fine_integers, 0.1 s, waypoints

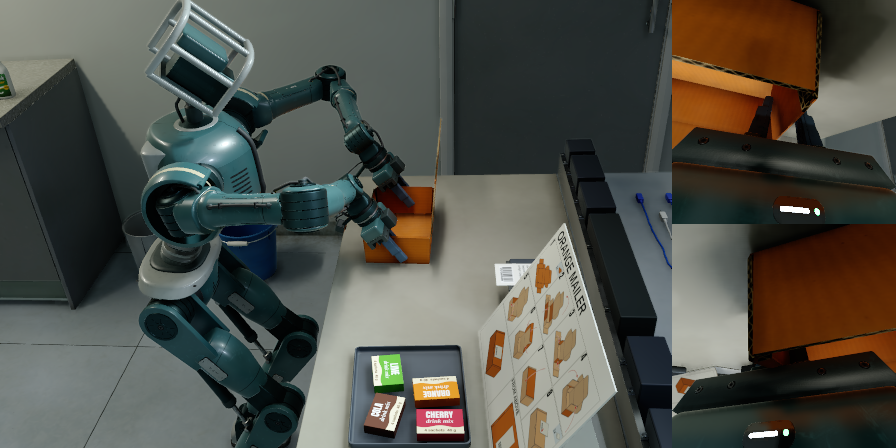R 486 -64 25, 56 -1 -83, 3 100 1, 13. L 496 160 44, 58 -4 -81, 3 100 -2, 31. Base. Camera 597 -1465 1001, -15 83 -53, 99 13 -9
48617,-6356,2503,354,25423,-28,1320,49629,16026,4389,337,25178,-400,3121,0,0,0

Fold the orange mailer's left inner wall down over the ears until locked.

48953,-6494,1547,479,25245,-194,1320,49800,16377,4037,316,25323,-207,866,-10,5,2
